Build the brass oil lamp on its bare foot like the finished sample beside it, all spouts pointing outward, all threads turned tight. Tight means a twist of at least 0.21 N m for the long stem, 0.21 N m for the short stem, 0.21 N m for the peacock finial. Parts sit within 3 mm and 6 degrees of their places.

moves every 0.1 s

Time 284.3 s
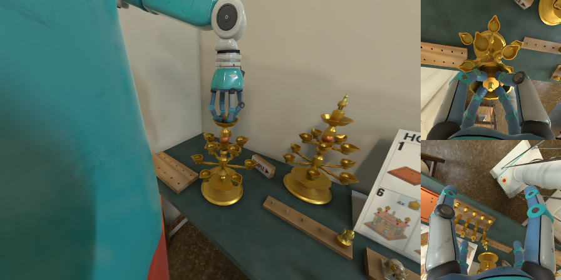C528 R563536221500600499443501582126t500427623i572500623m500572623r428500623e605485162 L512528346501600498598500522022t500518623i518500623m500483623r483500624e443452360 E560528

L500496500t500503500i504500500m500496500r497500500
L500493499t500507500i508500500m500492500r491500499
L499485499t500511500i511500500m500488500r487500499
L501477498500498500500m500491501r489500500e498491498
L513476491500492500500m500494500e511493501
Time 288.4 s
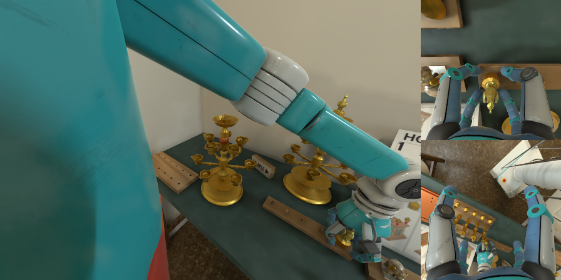C528 R563536221500600499443501582126t500427623i572500623m500572623r428500623e605486162 L585592299500600499400500495046t500530623i530500623m500470623r470500623e522503312 E560528

Lt500495500r505500500
Lt500495500i496500500m500505500r506500500
Lt500495500i496500500m500505500r505500500
Lt500495500i496500500r506500500
Lt500495500i496500500m500505500r506500500
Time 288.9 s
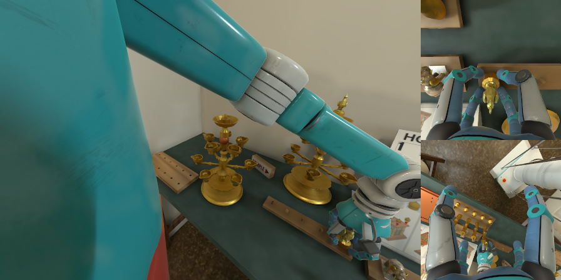C528 R563536221500600499443501582126t500427623i572500623m500572623r428500623e605486162 L585592299500600499400500495031t500522623i524500623m500477623r478500623e522503312 E560528

Lt500495500i496500500m500505500r506500500
Lt500495500i496500501m500505500r506500500
L499499499t500500499i496500501m500501500r504500500
Lt500501499i498500500m500500499r501500499
Lt500493497i493500496m500509496r509500495
Lt500488495i486500492m500516492r517500491
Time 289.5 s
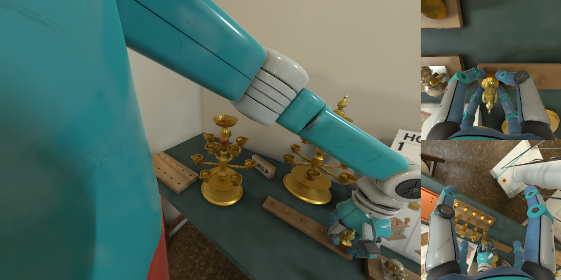C528 R563536221500600499443501582126t500427623i572500623m500572623r428500623e605486162 L585592299500600499400500494025t500519623i520500623m500480623r482500624e522503312 E560528

Li486500493m500516493
L500497500r515500493
L500494500
L497488500e500489512
L492481500
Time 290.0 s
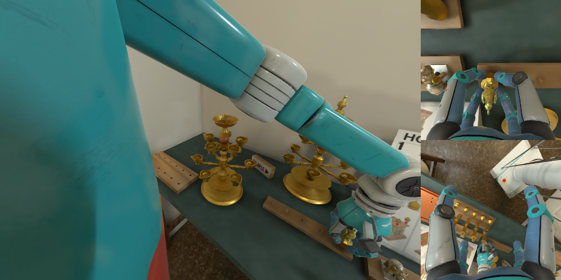C528 R563536221500600499443501582126t500427623i572500623m500572623r428500623e604486162 L585590299500600499400500495022t500517623i519500623m500481623r483500623e522501314 E560528

L483473503500494500500t500490496i486500494m500516493r515500493
L472467509500482500500t500489494i484500492m500518491r517500491
L467461515500472500500t500487494i482500491m500520490r519500490
L467456518500467500500t500487493i481499490m500521489
L469453520500464501500i481499490r519499490e473468539
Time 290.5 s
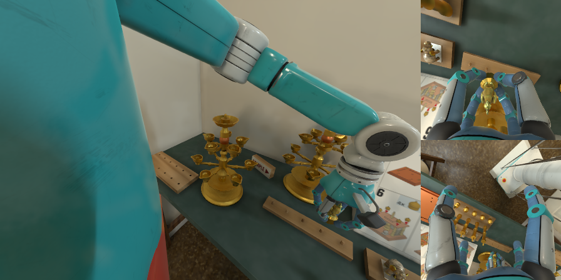C528 R563536221500600499443501582126t500427623i572500623m500572623r428500623e605486162 L571572305501600500409501459022t500516622i520500623m500481623r484500623e513488337 E560528

L470452522499462501500i481499490m501521489r519499490e473466534
L470452524499462500500
L470453525500462500500
L470454525500462501500
L469455525500462501500i481499490m501522489r518499490
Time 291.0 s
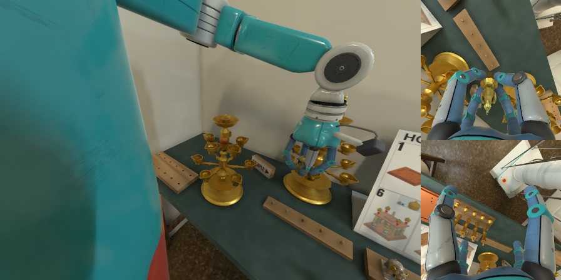C528 R563536221500600499443501582126t500427623i572500623m500572623r428500623e605486162 L556549317500600500452500412021t500516622i520500623m500481623r484500623e495470354 E560528

L467457526500462500500i481499490m501522489r518499490
L465459527500463500500i481499490m501522489r518499490
L463461527500463500500i481498490m502521489r518498490e453471511
L461463527500462500500i481498490m502521489r518498490
L459468527499463501500i481498490m502522488r518498490
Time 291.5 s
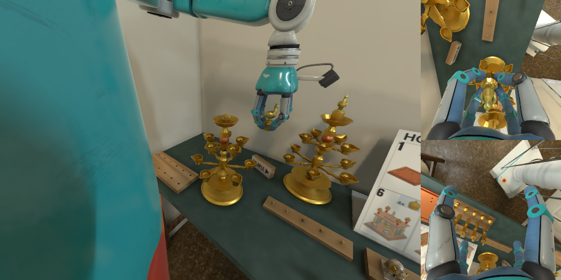C528 R563536221500600499443501582126t500427623i572500623m500572623r428500623e605486162 L537527332501600500522500402021t500516622i520500623m500481623r484500623e469455361 E560528

L457473526499464501500i481498490m502522488r518498490
L458480523500468500500i481498490m502522488r518498490
L463488518501475500500i481498491m502521489r518498491
L471494512500483501500i481498491m502521489r518498491
L481498507i481498490m502522488r518498490
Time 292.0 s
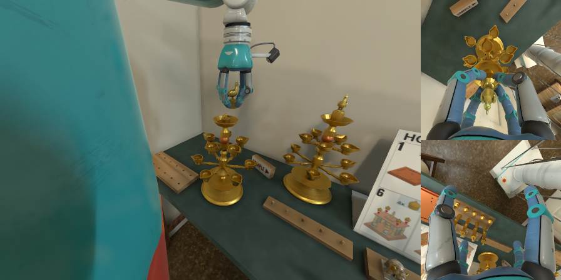C528 R563536221500600499443501582126t500427623i572500623m500572623r428500623e605486162 L515516345500600500574500432021t500516622i520500623m500481623r484500623e445448359 E560528

L490500503500499500500i481497490m502522488r518497490
Li481497490m502522488r518497490
Li481497490m503522488r518497490
L500498500i481497490m503522488r518497490
Li481497490m503522488r518497490
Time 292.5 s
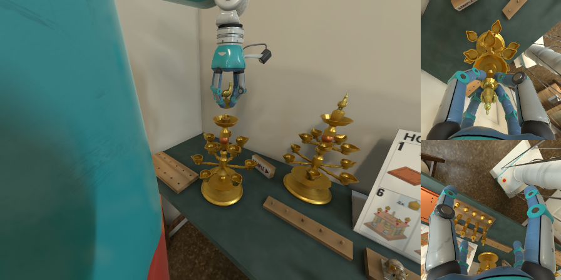C528 R563536221500600499443501582126t500427623i572500623m500572623r428500623e605486162 L512517346500600500574500433021t500516622i520500623m500481623r484500623e442448358 E560528

L499500500i481497490m503522488r518497490
L499502499i481497490m503522488r518497490
L500506498i481497490m503522488r518497491
L500509498i480497490m503522488r517497491
L500509499t501488494i480497490m503522488r517497491
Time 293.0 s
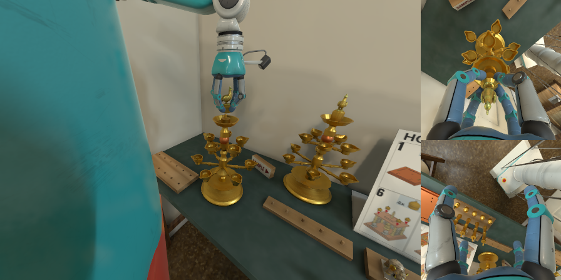C528 R563536221500600499443501582126t500427623i572500623m500572623r428500623e605486162 L512520346500600500574500433021t500516622i519500623m500481623r484500623e442449359 E560528

L499507499t501488494i480497490m503522488r517497491
L499505500t501488494i480497490m503522488r517497491
L499504500t501488494i480497490m503521489r517497491
L500502500t501488494i481497491m503521489r517497491
L500500499t501488494i480497490m503521489r517497491
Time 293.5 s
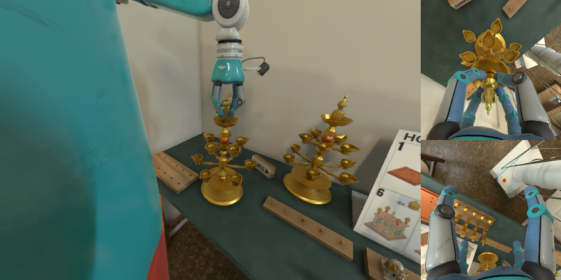C528 R563536221500600499443501582126t500427623i572500623m500572623r428500623e605486162 L512523346500600500574500433021t500516622i519500623m500481623r484500623e443450359 E560528

L500499500501500499500t501488494i480497490m503521489r517497491
Li481497490m503521488r517497491
Li481497490m503522488r517496491
L500499500500503500500i480497490m503522488r517496491
L500499500499509501500i480496490m503522488r517496491
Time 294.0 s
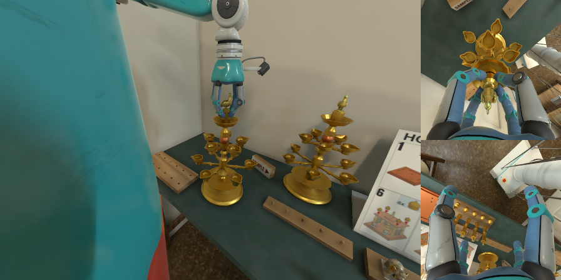C528 R563536221500600499443501582126t500427623i572500623m500572623r428500623e605486162 L512523346500600500572500430021t500516622i519500623m500481623r484500623e443450359 E560528

L500499500499518501500i479496490m504522488r517496491
L500499500499528500500i480496490m504522488r517496491
L499499500499539500500i480496490m504522488r517496491
L499499500500548500500i480496490m504522488r517496491e500498500
L499499500500554500500i481496491m504522488r517496491
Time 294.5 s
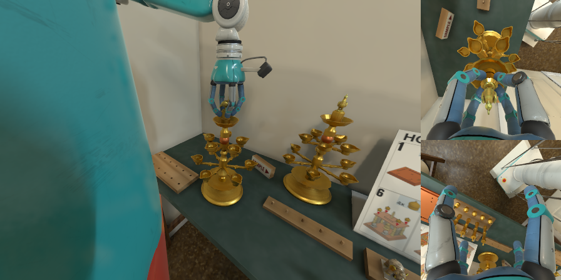C528 R563537221500600499443501582126t500427623i572500623m500572623r428500623e605486162 L512524346499600499511499401021t500516622i519500623m500481623r484500623e443450359 E560528

L499499500500556500500t501487493i481496490m504522488r517496491
L499499501500556500500t501487494i480496490m504522488r517496491
L500499501500556500500t501487494i480496490m504522488r517496491
L500499501500555500500t501487493i481496490m504522487r517496491
L500499501500556500500t501487493i481496490m504522488r517496491e500499500
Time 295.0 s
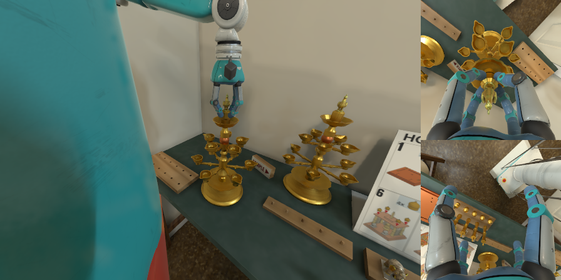C528 R563537221500600499443501582126t500427623i572500623m500572623r428500623e605486162 L511524347499600500426499433021t500516623i519500623m500481623r484500623e443451359 E560528

L500499501500556500500t501487493i481496490m504522488r517496491
L501499501500556500500t501488493i481496491m504522488r517496491
L501499500500555500500i481496491m504522488r516496492
L501499500501556500500t501487493i482496491m504522488r516496491
L501499500501556500500t501487494i481496491m504522488r516496492e500499500
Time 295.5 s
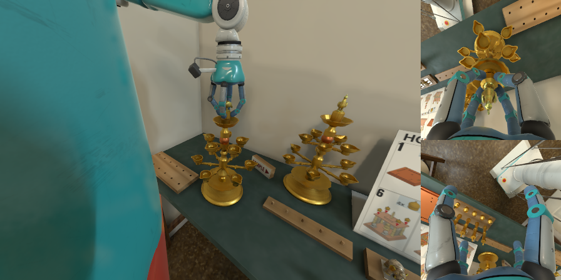C528 R563537221500600499443501582126t500427623i572500623m500572623r428500623e605486162 L512524347500600501409499542021t500516622i520500623m500481623r484500623e443451359 E560528

L501499500500556500500t501488494i481496491m504522488r516496492
L501499500500556500500t501488494i481496491m504522488r516495492
L501499500500555500500t501487493i481496490m504522488r516495492
L501499499500556500500t501488493i481495490m504522488r516495492
L501499499500556500500t501488494i480495490m504522488r516495492e501498500
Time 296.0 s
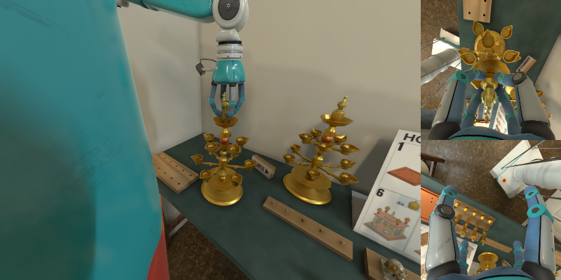C528 R563536221500600499443501582126t500427623i572500623m500572623r428500623e605486162 L513524347500600500491500600021t500516622i520500623m500481623r484500623e443451360 E560528

L500499499500556500500t501488494i481495491m505522488r516495492
L500499499500555499500t501488494i481495491m505522488r516495492
L500499499500555499500t501488494i481495490m505522488r516495492
L500499499501556500500t501488494i481495490m505522488r515495492
L500499499501556500500t501488494i480495490m505522488r515495492
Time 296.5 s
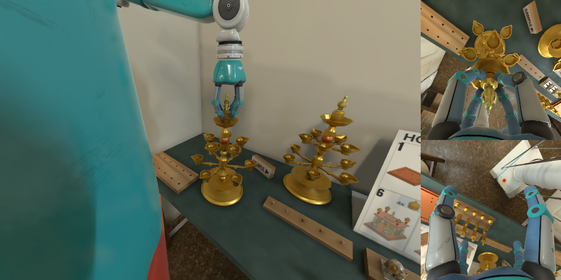C528 R563536221500600499443501582126t500427623i572500623m500572623r428500623e605486162 L513524346501600500582500557021t500516622i519500623m500481623r484500623e443451360 E560528

L500499499500556500500t501488493i481495490m505522487r515495492
L500499499500550500500t501488493i481495490m505523487r515495492e501498500
L500499499500538500500t501488494i480495490m505523488r515495492
L500499500500524500500t501488494i481495490m505523487r515495492
L500499500500510499500t501488494i481495490m505523487r515495492
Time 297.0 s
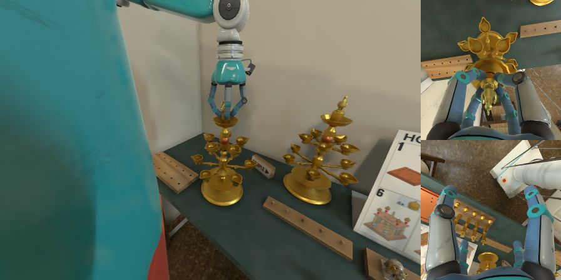C528 R563536221500600499443501582126t500427623i572500623m500572623r428500623e605486162 L513524346500600499600500490021t500516622i519500623m500481623r484500623e443451360 E560528

Lt501488494i480495490m505523487r515495492
L500499500500500500500t501488494i481495490m505523487r515495492
Lt501488494i481495490m505523487r515494492
Lt501488494i481495491m505523488r515494493
Lt501494497i490497496m503512495r508497497
L500499500500498500500t500501500i499500500m500501500r501500500
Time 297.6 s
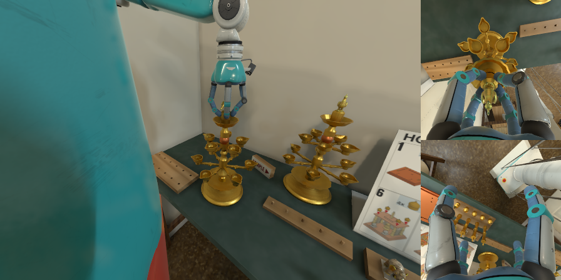C528 R563536221500600499443501582126t500427623i572500623m500572623r428500623e605486162 L512524346500600499599500490022t500516622i519500623m500481623r484500623e443451360 E560528

L500499500500493500500t500502500i501500500m500499500r499500500
L500499500500485500500t500503500i503500500m500498500r497500500
L499500500500472500500t500503499i503500499m500497499r496500499
L499499500500457500500t500503500
L499498500500447500500t500503500i501500500r496500500
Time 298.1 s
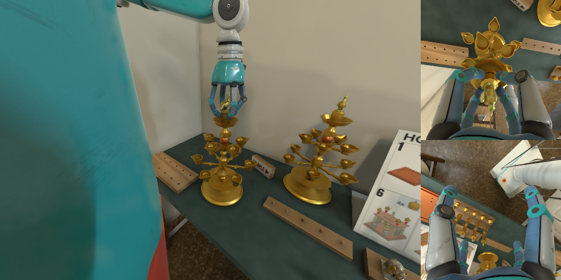C528 R563537221500600499443501582126t500427623i572500623m500572623r428500623e605486162 L512524346500600499595500532029t500520622i523500622m500477623r480500623e443451360 E560528

L498498501500444500500m500500501
L498499501500444500500t500502501
L499499500500444500500e502496499
L499499499500444501500r499500500
L500498499500445500500
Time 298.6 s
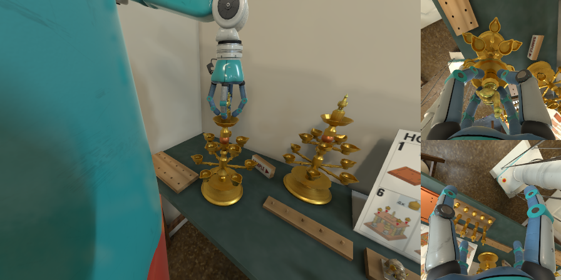C528 R563536221500600499443501582126t500427623i572500623m500572623r428500623e605486162 L512523346500600500518500598032t500523623i523500623m500477624r478500623e443450359 E560528

L500499500500445500500
L499499500500444500500
L499499499500444500500
L499499499500444500500
L500499500500444500500
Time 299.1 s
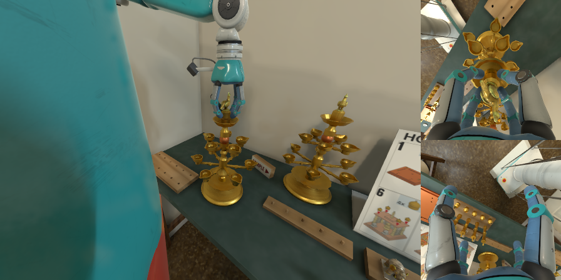C528 R563536221500600499443501582126t500427623i572500623m500572623r428500623e605485162 L512524346500600500423500564032t500523623i523500623m500477624r477500623e443451359 E560528

L500499500500444500500
L499499500500445500500e499496500
L499498500500445500500
L499498499500444499500
L499499499500444500500
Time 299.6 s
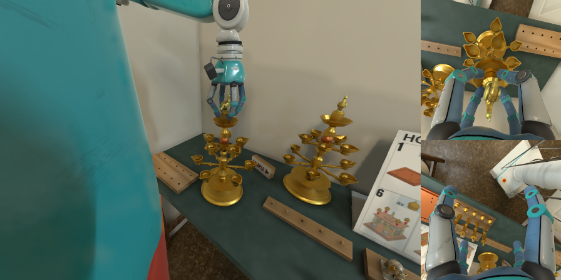C528 R563537221500600499443501582126t500427623i572500623m500572623r428500623e604486162 L512524346500600500406500465032t500523623i523500623m500477624r477500623e443451359 E560528

L499499500500444500500
L500499500500444500500
L500499499500444500500
L499498499500445500500e501496499
L499498500500444499500
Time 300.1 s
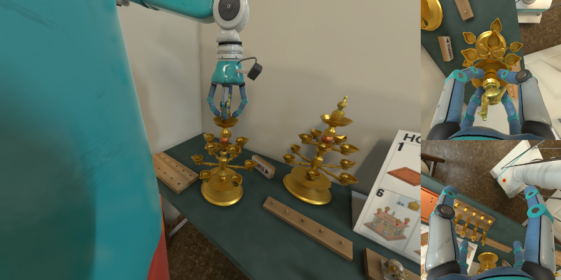C528 R563537221500600499443501582126t500427623i572500623m500572623r428500623e605486162 L512524346499600500484500401032t500523623i523500623m500477624r477500623e443450359 E560528

L500498500500444499500
L499499499500444500500
L499499500500444500500
L499499500500451500500
L500499500500462500500
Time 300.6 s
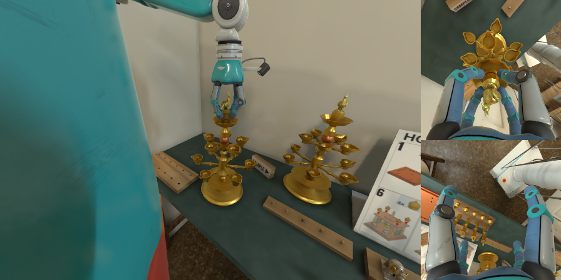C528 R563536221500600499443501582126t500427623i572500623m500572623r428500623e605486162 L512524347500600500576500435032t500523623i523500623m500477624r477500623e443450359 E560528

L500499499500476500500
L499499499500490500500
hold
hold
L500498500500501500500t500495500i497500501m500505500r504500500
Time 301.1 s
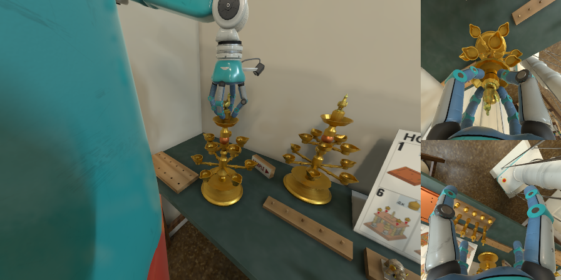C528 R563536221500600499443501582126t500427623i572500623m500572623r428500623e605486162 L512524346500600500588500453032t500523623i523500623m500477624r477500623e443450359 E560528

L500498500500502500500i496500501m500506500r505500500
L500499500500505500500t500495500i495500500m500506500r505500500
L499499499500510500500t500495500i494500500m500506500r505500500
L499499499500518500500i494500499m500501499r501500500
L499499500500527500500t500500499i496500500
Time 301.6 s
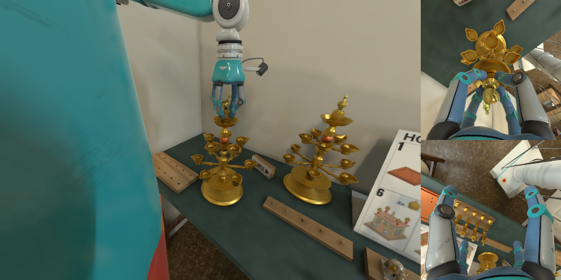C528 R563536221500600499443501582126t500427623i572500623m500572623r428500623e605486162 L512523346500600500576500435023t500517624i518500624m500481624r481500624e443450359 E560528

L499499500500539500500t500494497i492500496m500511495r509500496
L499499500500549500500t500488494i485500492m500519491r517500492e499498500
L499499500500554500500
L499499500500554500500m500517492
L499499500500554500500r516500492
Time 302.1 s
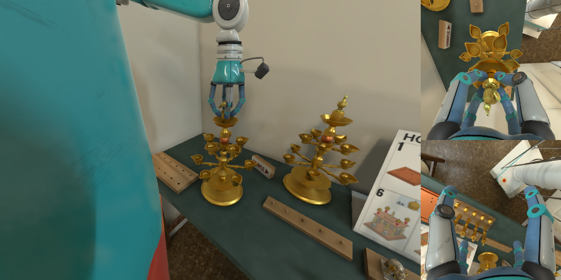C528 R563537221500600499443501582126t500427623i572500623m500572623r428500623e605486162 L512524346500600500502500400021t500517623i517500623m500483623r482500623e443451359 E560528

L499499500500554500500i485500492
L499499500500554500500t500487493i484500491m500518491r517500491
L500499500500554500500t500486493i482500490m500520490r519500490e499497500
L500499500500555500500
L500498501500555500500t500485492i481500489m500522489r521500489
